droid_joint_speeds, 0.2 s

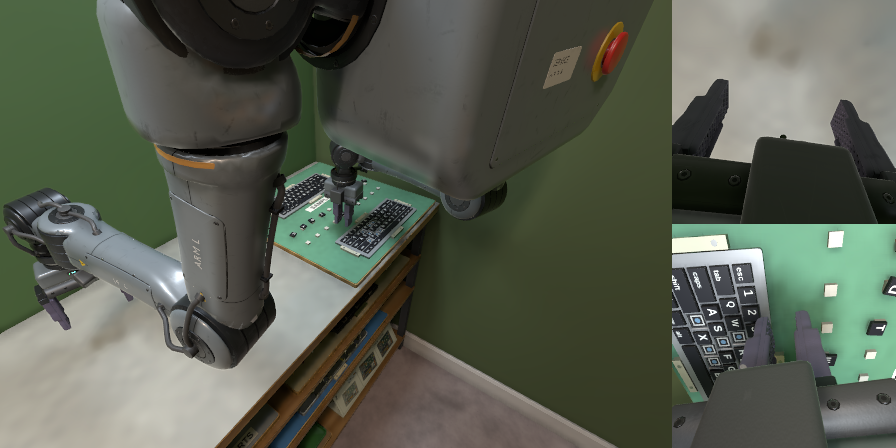R joints 0 -4 5 92 -60 -95 -55, 399 -185 56, 0 0 -100, 94 34 0, 22. L joints 5 2 22 94 1 -100 -23, 433 409 104, 0 0 -100, 0 -100 0, 94. Torso joints 594. Base. Camera -187 342 606, 62 -53 -58, -65 -76 0

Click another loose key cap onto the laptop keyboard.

[0.42, 0.06, -0.63, -0.50, 0.23, 0.07, 0.24, 0.77, 0.00, 0.00, 0.00, 0.00, 0.00, 0.00, 0.00, 0.00, 0.000, 0.000, 0.000, 0.00]
